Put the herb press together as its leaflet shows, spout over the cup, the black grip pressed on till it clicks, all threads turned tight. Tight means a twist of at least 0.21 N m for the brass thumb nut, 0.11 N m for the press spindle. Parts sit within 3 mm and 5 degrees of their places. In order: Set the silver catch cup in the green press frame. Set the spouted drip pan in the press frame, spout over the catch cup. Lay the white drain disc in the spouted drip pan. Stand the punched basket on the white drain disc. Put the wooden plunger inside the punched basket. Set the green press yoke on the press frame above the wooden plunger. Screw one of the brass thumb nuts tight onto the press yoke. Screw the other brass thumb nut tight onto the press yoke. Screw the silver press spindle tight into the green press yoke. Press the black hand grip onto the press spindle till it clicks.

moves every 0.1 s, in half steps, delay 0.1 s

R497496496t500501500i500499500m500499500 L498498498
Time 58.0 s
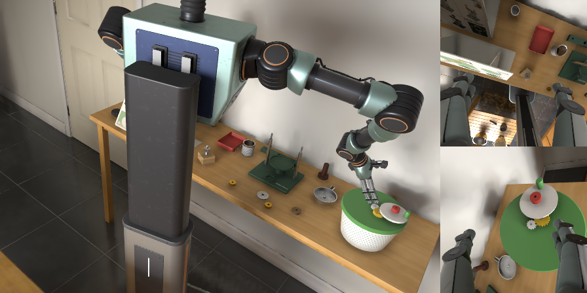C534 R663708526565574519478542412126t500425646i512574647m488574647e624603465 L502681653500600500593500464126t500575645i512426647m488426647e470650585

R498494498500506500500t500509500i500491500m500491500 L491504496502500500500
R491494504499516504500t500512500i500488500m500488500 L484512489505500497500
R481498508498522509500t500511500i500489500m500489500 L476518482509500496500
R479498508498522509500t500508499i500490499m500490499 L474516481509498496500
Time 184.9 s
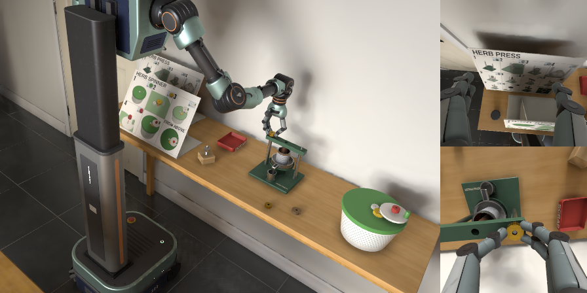C534 R584721620500600499430500571019t500482645i512519646m488518646e526657566 L435673730528587541583500444126t500575645i512426647m488426647e374673663

R496496503500604500500t500534480i500471487m500474488
R497496505500606500500
R497496505500604500500
R499496504502576500500
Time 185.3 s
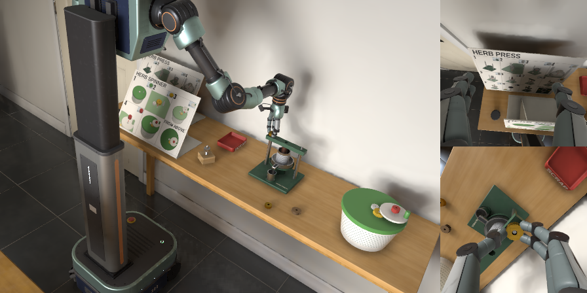C534 R583721620500600499499501600019t500482645i512518646m488517646e526657566 L435673730528587541583500444126t500575645i512426647m488426647e374673663

R499496504502536500500
hold
hold
R499496504500536498500
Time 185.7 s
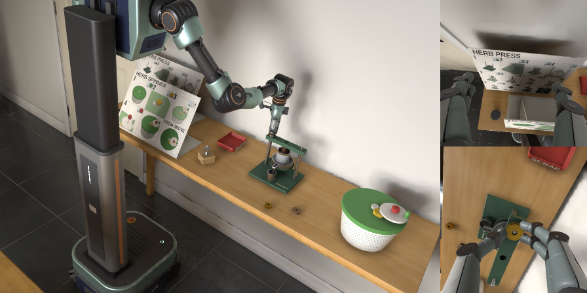C534 R583721620499600500524500597019t500482645i512518646m488517646e526657565 L435673730528587541583500444126t500575645i512426647m488426647e374673663

R499496504500576498500
R499496506502594500500
R501496506502590500500
R501496506500576500500
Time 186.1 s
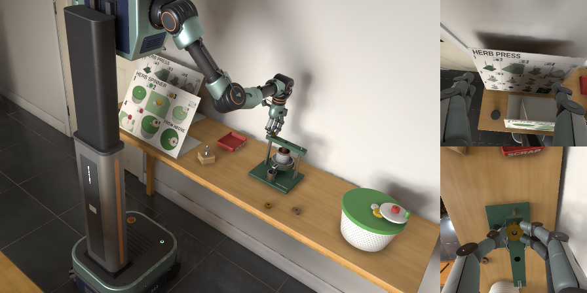C534 R583721620499600500569501573019t500481645i512518646m488517646e526657566 L434673730528587541583500444126t500575645i512426647m488426647e374673663

R501496506500560498500
R501496506502550498500
R501496506502546498500
R503496504502536500500
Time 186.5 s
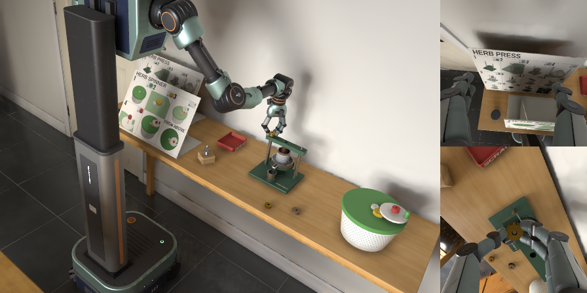C534 R583721620500600499591501541019t500481645i512518646m488517646e526657566 L434673730528587541583500444126t500575645i512426647m488426647e374673663

R503496504500524500500
R498498500500492500500
hold
hold
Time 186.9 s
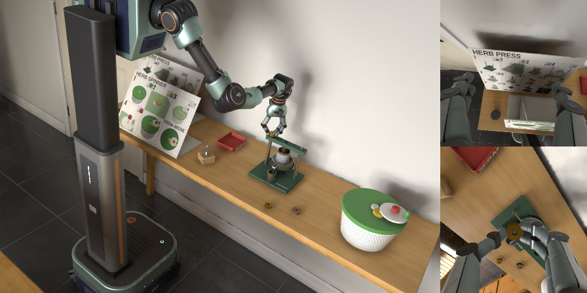C534 R583721620499600500595501530018t500482645i512518646m488517646e526657566 L434673730528587541583500444126t500575645i512426647m488426647e374673663

hold
hold
R498498502500496498500t500522490i500482493m500485494
Rt500504499i500497499m500497499
R498498502500494500500t500499500i500501500m500501500
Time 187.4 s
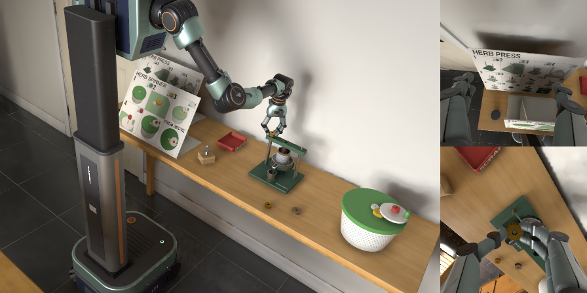C534 R583721620500600499595500531019t500482645i512518646m488517646e526657565 L435673730528587541583500444126t500575645i512426647m488426647e374673663

R498498500500492500500t500498500i500502500m500502500
Rt500497500i500503500m500503500
R498500498500494500500t500497500i500504500m500503500
R498498498500494500500m500503500
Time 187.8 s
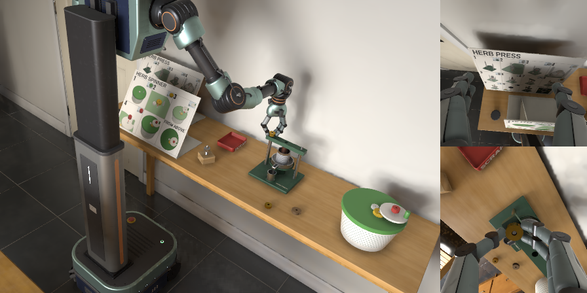C534 R583721620500600499594500534025t500478645i512520647m488520646e526657565 L435674730528587541583500444126t500575645i512426647m488426647e374673663

R498498498500488500500
R498496498500456500500t500499500m500502500
R498498498500428500500t500499500i500501500m500502500
R498498500500444500500t500499500
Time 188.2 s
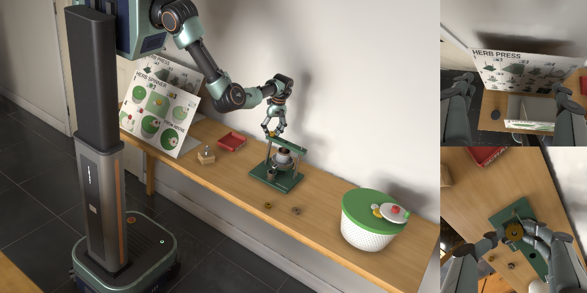C534 R583721620500600499591501542030t500476645i512524647m488522646e526657565 L435673730528587541583500444126t500575645i512426647m488426647e374673663

R498498500500478500500t500499500
hold
hold
Rt500504500i500496500m500497500
